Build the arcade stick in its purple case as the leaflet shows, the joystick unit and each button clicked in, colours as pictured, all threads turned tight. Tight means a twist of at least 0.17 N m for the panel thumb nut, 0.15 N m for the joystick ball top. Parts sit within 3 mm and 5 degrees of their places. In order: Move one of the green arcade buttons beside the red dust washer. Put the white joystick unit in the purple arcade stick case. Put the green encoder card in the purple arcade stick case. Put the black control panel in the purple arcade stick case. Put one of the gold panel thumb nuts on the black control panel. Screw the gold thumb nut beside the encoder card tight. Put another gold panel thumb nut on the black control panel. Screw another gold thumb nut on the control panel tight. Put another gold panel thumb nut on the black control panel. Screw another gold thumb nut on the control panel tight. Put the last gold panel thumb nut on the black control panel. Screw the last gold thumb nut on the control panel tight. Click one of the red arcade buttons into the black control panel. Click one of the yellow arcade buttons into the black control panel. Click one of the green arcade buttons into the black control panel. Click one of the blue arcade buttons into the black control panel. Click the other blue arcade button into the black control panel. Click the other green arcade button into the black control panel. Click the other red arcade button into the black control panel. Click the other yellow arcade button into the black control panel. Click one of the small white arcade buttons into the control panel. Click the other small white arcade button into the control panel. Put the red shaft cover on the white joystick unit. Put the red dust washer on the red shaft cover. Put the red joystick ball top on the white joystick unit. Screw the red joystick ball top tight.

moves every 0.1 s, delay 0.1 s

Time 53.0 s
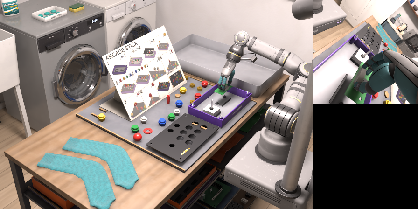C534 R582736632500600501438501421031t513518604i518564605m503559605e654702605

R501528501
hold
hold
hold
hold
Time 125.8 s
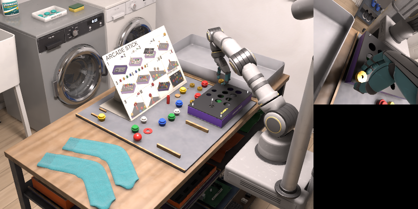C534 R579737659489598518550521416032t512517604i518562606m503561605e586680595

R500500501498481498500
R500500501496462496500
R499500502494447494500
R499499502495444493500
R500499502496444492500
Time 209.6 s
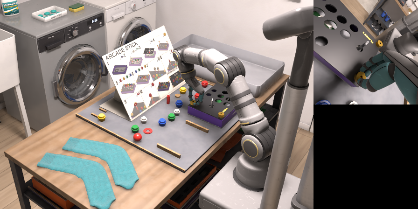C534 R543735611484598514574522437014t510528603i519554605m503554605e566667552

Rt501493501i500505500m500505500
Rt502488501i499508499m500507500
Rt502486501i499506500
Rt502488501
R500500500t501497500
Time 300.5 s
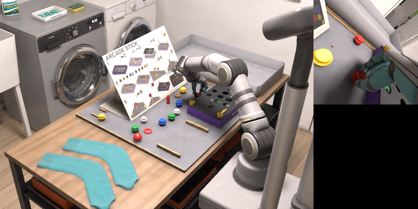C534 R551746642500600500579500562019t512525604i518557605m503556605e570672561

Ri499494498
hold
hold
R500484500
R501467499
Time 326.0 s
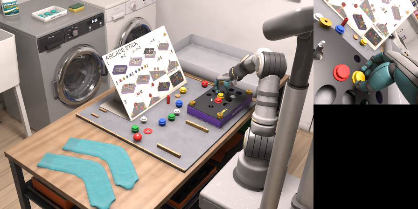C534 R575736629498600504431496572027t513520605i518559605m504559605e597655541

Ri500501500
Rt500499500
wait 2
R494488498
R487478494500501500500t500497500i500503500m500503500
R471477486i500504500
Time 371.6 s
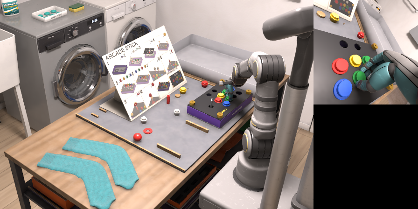C534 R583736622500600500496500600021t511521605i518555606m503554605e592651528

Rt500498500i500502500m500503500
Rt500498500i500503500m500504500
Rt501496500i500505500m500504500
Rt501497500m500504501
hold
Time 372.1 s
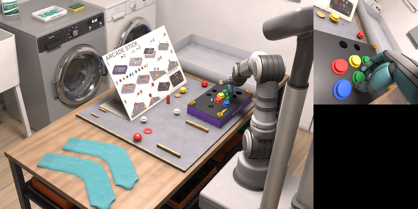C534 R583736622500600500496500600029t512518605i518560606m503559605e592651528

hold
Rt501500500
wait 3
R497488507
R493479515t500498500i500502500m500502500
R486478531t500497500i500503500m500504500
R480487545500501500500
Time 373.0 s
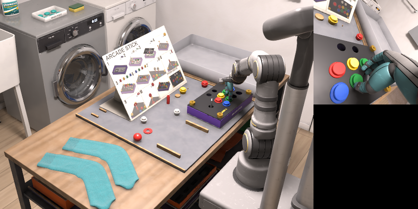C534 R582732625499600500496500600032t512517605i518562606m503561606e592651530

R475495555
R474500558e493520551
R474502558
R474504559501501500500
R474507558
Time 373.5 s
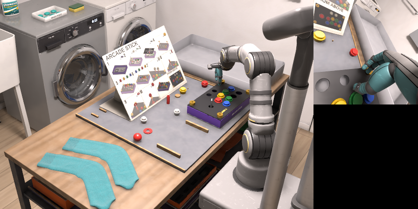C534 R571730649500600499497501600037t512515605i518564606m503564606e588660552

R475510556
R479511547
R483511536
R490507521
hold
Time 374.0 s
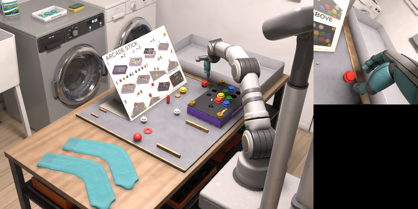C534 R562734670500600500498500600037t512515605i518564606m503564606e582677569

hold
hold
R500500500500501500500
hold
hold
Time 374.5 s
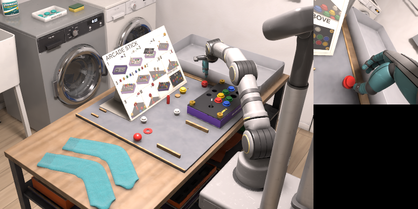C534 R561735671500600500498500600037t512515605i518564606m503564606e582678569

R500504500
R500509500
R500516500
R500521499
R500521499
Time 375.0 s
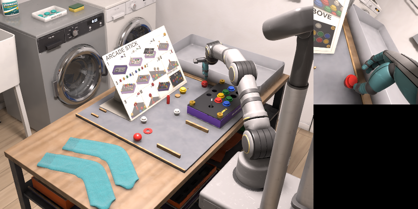C534 R561739671500600500498500600037t512515605i518564606m503564606e582678570

R500518500
R499514500
R499511500
R500507500
R500503500
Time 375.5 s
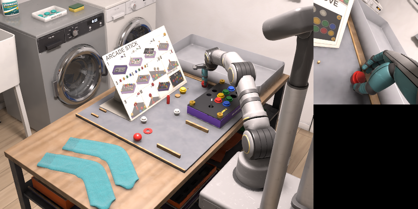C534 R561746671500600500498500600037t512515605i518564606m503564606e581680571

hold
Rt500504500i500496500m501496500
Rt500507500i500494500m501494500
Ri500494500
Rt500506500i500494500m500494500
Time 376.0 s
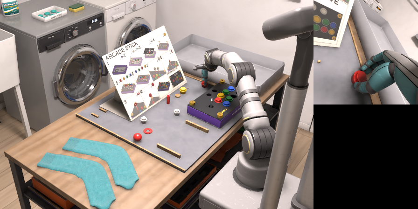C534 R561746671500600500498500600027t512520605i518559606m504560606e581680571

Rt500505500i500493500m500494500
Rt500505500i500493500m500494500
Rt500501499i500497499m500498499
Rt501506498i500496498m500497498
Rt501512497i499494498m500496498
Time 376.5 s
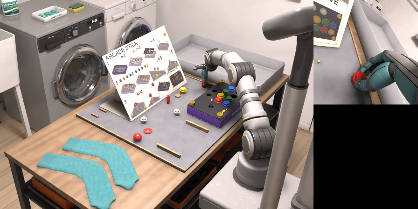C534 R561746671500600500498500600021t513522605i518554605m504556605e581680571

Rt502516495i499492497
Rt501515496m500496499
Rt501510497i500493498m500498499
Rt501509498m500497499
hold
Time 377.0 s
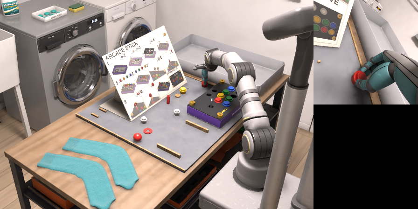C534 R561746671500600500498500600019t513524604i518555605m504555605e581680571

hold
R500485500
R502469498
R506454492
R511450483500501500500
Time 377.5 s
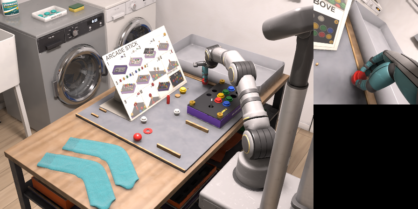C534 R562736670499600500499500600019t513523604i518554605m504555605e582677569

R519457472
R526467462
R531479455500501500500
R533487451t501512497i499492498
R534494450499502500500t501513496i499491497m500497499
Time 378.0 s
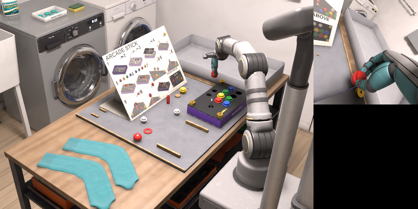C534 R574724652499600501500499600018t513524604i518554605m503555605e588660552

R535499450t501514496i499490497m500496499
R534504450
R533510452499501499500
R525518463
R516524476499501500500
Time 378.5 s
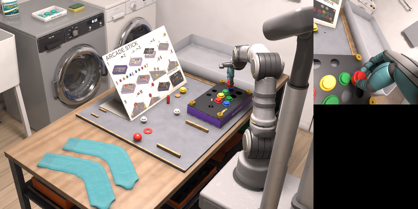C534 R588726633500600501502499600018t512524604i518554605m503555605e592652533

R507520490
hold
hold
hold
hold
R499504499502500498500
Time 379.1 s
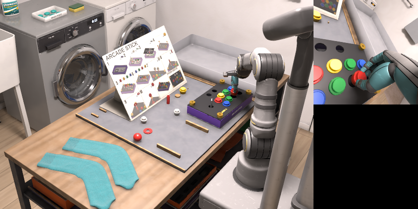C534 R589731630499600500502500600018t512524604i518554605m503555605e593652533

R499507498503500497500
R498510498503500497500
R498511499
R499513500
R500515500
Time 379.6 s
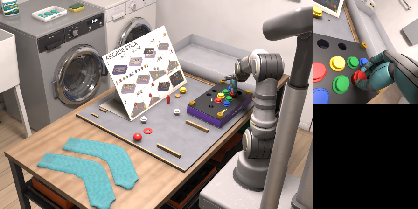C534 R589735630502600503502497600018t512524604i518554605m503555605e592652533

R500516501
R500516501
R499516500
R500514500
R500505500
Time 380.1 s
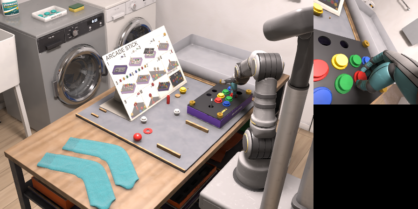C534 R589737630502600505502495600018t512523604i517554605m503554604e592652535

R500497500
R500495500
hold
hold
hold
Rt501507499i500495499m500498499
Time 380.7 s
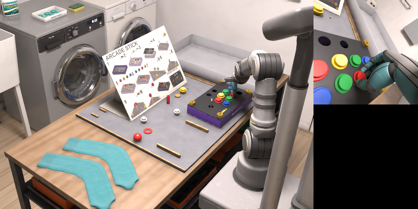C534 R589737630502600503502497600018t512524604i517554605m503555605e592652534

Rt500501500i500501500m500500499
Rt500499500m500501500
Rt500499500i500502500m500502500
Rt500498500i500502500m500503501
Rt500497500i500503500m500504500
Rt500495500i500505500m500505500
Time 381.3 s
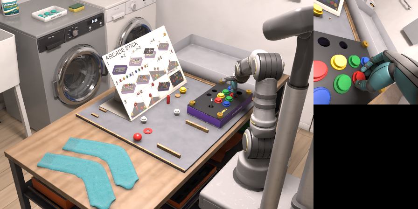C534 R589736630502600503502497600024t512521605i518557606m503558606e592652534

Rt500497500
Rt500498500
hold
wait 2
R495489503
R488479506t500498500i500502500m500502500
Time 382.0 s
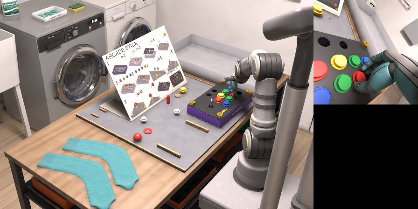C534 R589736630502600503502497600031t512518605i518561606m503561605e592652534

R472477513t500497500i500503500m500503500
R458485520
R448494525499501501500
R445498526
R445500526499501501500e485513530
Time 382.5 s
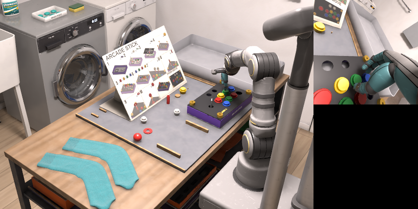C534 R574729637502600502503498600036t512515605i518564606m503564605e588654539

R445502526
R446504526
R446506526500500501500
R446508525499500501500
R448510524
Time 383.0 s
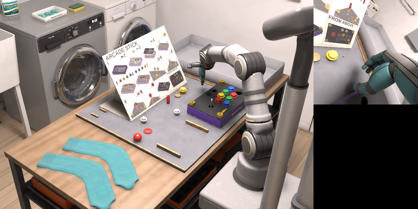C534 R550731648501600501504499600036t512515605i518564606m503564605e578663553

R456511520500501501500
R467510516
R482507509
R493503504
hold
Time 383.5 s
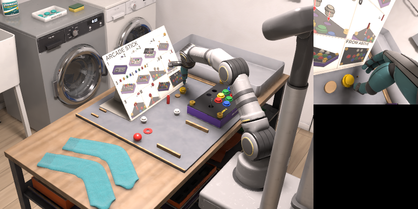C534 R534735656500600500505500600036t512515605i518564606m503564605e571672561

R500499500
hold
R500500500
R500504500
R500509500
R500517501
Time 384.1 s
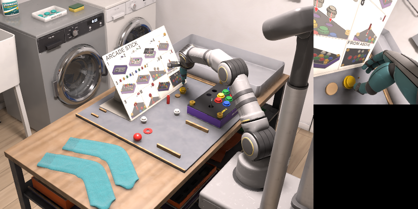C534 R534736655500600500505500600036t512515605i518564606m503564605e571672561

R501521501
R501521500
R500517500
R500514500
R500511500
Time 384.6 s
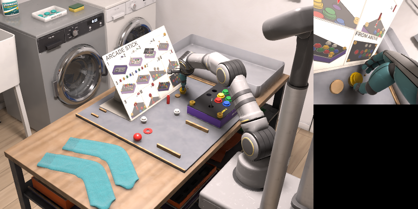C534 R534744656500600500505500600036t512515605i518564606m503564605e569674562

R500507500
R500503500
hold
Rt500504500i500496500m500497500
Rt500506500i500494500m500495500
Ri500494500m500495500
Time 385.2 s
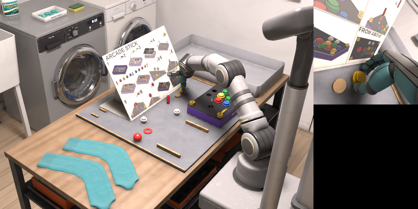C534 R534746656500600500505500600031t512518605i518561606m503562605e569675563

Rt500505500i500494500m500495500
Rt500505500i500494500m500495500
Rt500505500i500494500m500495500
Rt500499500i500498500m500495500
Rt501503499i500497499m500499499
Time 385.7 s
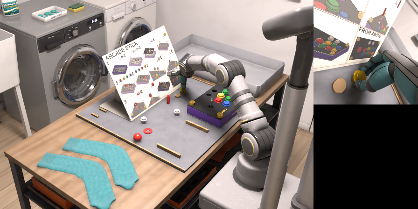C534 R534746656500600500505500600021t512522605i518555606m503556606e569675563

Rt501509498i500494498m500498499
Rt502515496i500491497m501497498
Rt501516496i499491497
Ri499490497m500496499
R500500500t501510498i499492498m500498500
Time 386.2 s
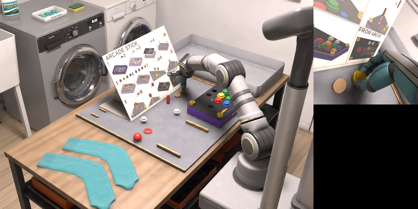C534 R534746656500600500505500600018t512524604i518554605m504555605e569675563

hold
hold
Rt502510497
hold
hold
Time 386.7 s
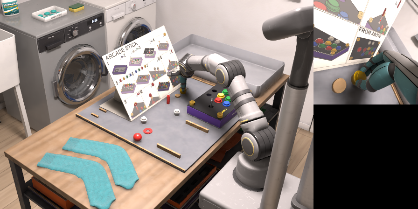C534 R534746656500600500505500600019t512523604i518554606m503555605e569675562

hold
hold
R500501500
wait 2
R501484499t502511497i499491497m500498499
R504468499t502513497i499490497
R513452497t502513496m500497499
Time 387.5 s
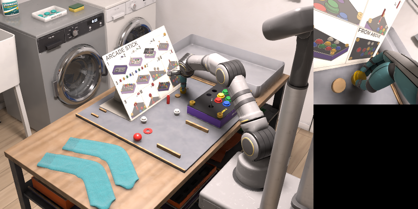C534 R534742655500600501504499600019t513523604i518554606m503554605e570673561

R524450493499501500500t501510498i500492498m500498500
R538457489
R548467485
R557479483500501500500m500498499
R560486482
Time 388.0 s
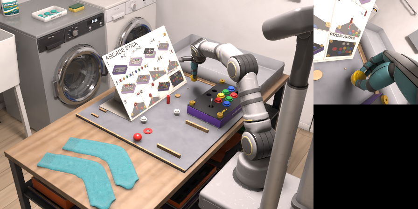C534 R551725651500600500505500600019t512523605i518554606m503555605e580662552

R561493482500502500500t501512497
R561496483t502513496i499490497
R561499483t502514496m500497499
R561501482499501500500
R561506482t502512497
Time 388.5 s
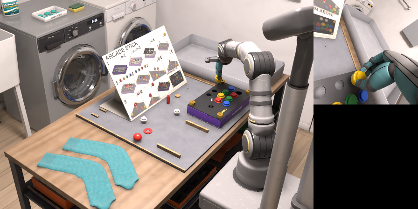C534 R578723643500600500507500600018t512524604i518554606m503555605e590655541

R558511483t502513496i499489497
R545520487500501500500t502511497i499491497
R530525491t501510497m501498499
R514521496
Ri500492498
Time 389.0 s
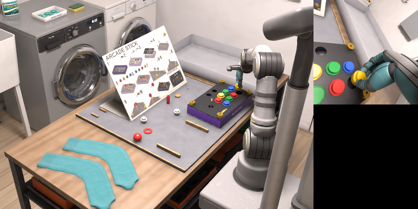C534 R597731637499600500508500600019t512523604i517554605m504554605e594654538

hold
hold
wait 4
R499499501
hold
hold
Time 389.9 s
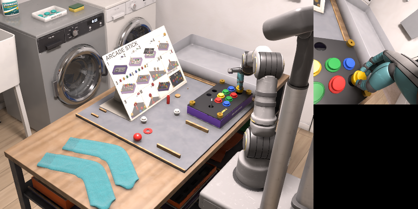C534 R597731637500600500508500600019t512523604i518554606m504555605e594654539

hold
R499504500
R499507500
R499511500
R499511501
R499513501
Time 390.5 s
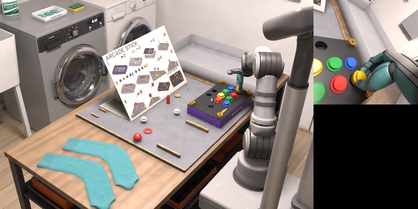C534 R597734637500600500508500600019t512523604i518554606m504555605e594654540

R499515500
R500517500
R500516500
R500516500t502513497i499492497
R500514500t502514496i499491497m500497499
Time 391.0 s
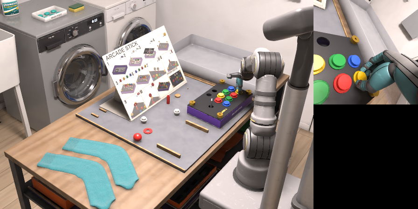C534 R596737637500600502508498600019t512522604i518553605m504554604e594655542

R500505500t502515496m500498500
R500497500
R500495500
Ri499490497
hold
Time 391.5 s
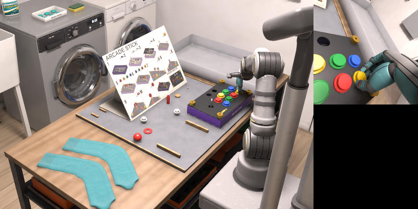C534 R596737637500600500508500600018t512523604i518554605m504554605e594655541

hold
Rt501507499i500495499m500498500
Rt500501500i500501500m500501500
Rt500499500
Rt500499500i500502500m500502500
Rt500498500i500502500m500503500
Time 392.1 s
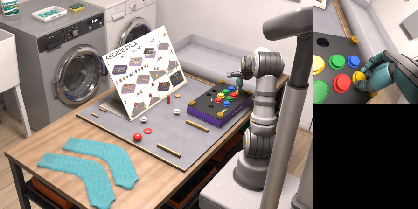C534 R597736637500600500508500600022t512521605i518555605m504555605e594654541

Rt500497500i500503500m500504500
Rt500496500i500505500m500504500
Rt500497500m500504500
hold
hold
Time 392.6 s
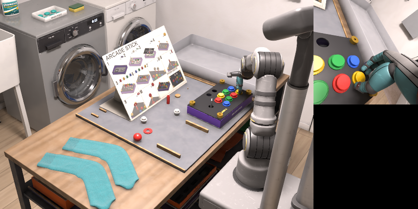C534 R597736637500600500508500600031t512517605i518561606m504561605e594655541

Ri500501500
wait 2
R495485499
R488472496
R472467490
R456476483
R444486479
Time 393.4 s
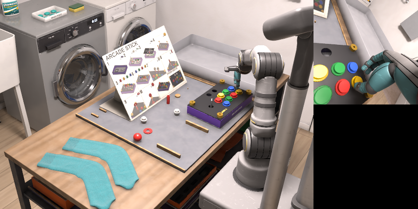C534 R589727634500600500508500600031t512517605i518561606m504561605e592652535

R439492478
R438497478
R438500478
R438503477
R439505477
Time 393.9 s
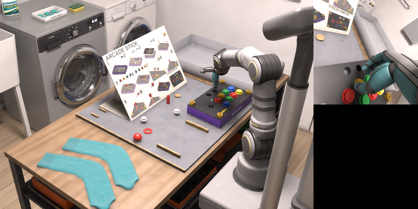C534 R559726623500600500508500600032t512517605i518561606m504561605e588651529

R439507477
R440510478
R440514478
R443517479e485506517
R452519482
